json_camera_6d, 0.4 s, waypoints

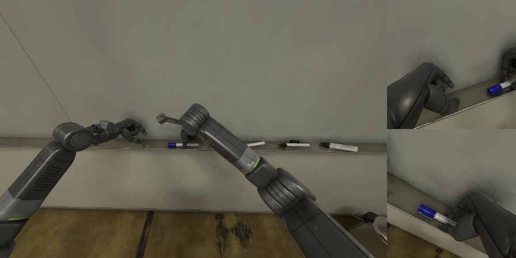R -39 66 575, -15 81 57, 2 -58 82, 2, tips 15 34 124, 16 59 125, 6 44 71, -10 40 63, -21 39 57. L -217 34 549, 53 52 67, -2 80 -60, 12, tips 15 -27 124, 15 -66 125, 6 -43 74, -10 -40 66, -22 -39 60. Base. Head 0 21. Camera 1206, 0 -81 -59
{"right": {"position": [-0.039, 0.066, 0.575], "rotation": [-0.988, -0.138, -0.072, 0.021, -0.575, 0.818], "gripper": 0.002, "thumb": [0.015, 0.034, 0.124], "index": [0.016, 0.059, 0.125], "middle": [0.006, 0.044, 0.071], "ring": [-0.010, 0.040, 0.063], "little": [-0.021, 0.039, 0.057]}, "left": {"position": [-0.217, 0.034, 0.549], "rotation": [0.850, -0.298, -0.435, -0.024, 0.801, -0.598], "gripper": 0.012, "thumb": [0.015, -0.027, 0.124], "index": [0.015, -0.066, 0.125], "middle": [0.006, -0.043, 0.074], "ring": [-0.010, -0.040, 0.066], "little": [-0.022, -0.039, 0.060]}, "base": [0.000, 0.000, 0.000], "head": [-0.001, 0.361]}

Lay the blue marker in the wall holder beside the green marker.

{"right": {"position": [-0.038, 0.053, 0.563], "rotation": [-0.988, -0.136, -0.073, 0.021, -0.587, 0.809], "gripper": 0.000, "thumb": [0.016, 0.043, 0.122], "index": [0.017, 0.050, 0.122], "middle": [0.006, 0.044, 0.067], "ring": [-0.010, 0.040, 0.059], "little": [-0.021, 0.040, 0.053]}, "left": {"position": [-0.217, 0.034, 0.549], "rotation": [0.849, -0.299, -0.435, -0.024, 0.801, -0.598], "gripper": 0.012, "thumb": [0.015, -0.028, 0.124], "index": [0.015, -0.066, 0.125], "middle": [0.006, -0.043, 0.075], "ring": [-0.010, -0.040, 0.066], "little": [-0.021, -0.038, 0.059]}, "base": [0.000, 0.000, 0.000], "head": [-0.001, 0.361]}
